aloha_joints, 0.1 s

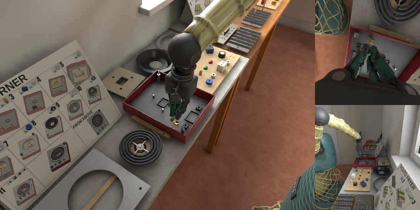R joints 136 31 51 123 -61 -62 -18, 576 -66 85, 0 -1 -100, 100 -1 0, 9. Torso joints 465. Camera 355 396 664, 37 -57 -74, -83 -56 1
[2.368, 0.539, 0.886, 2.154, -1.070, -1.090, -0.307, 0.08, 0.465]

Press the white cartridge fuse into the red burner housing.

[2.361, 0.530, 0.886, 2.153, -1.073, -1.077, -0.301, 0.05, 0.465]
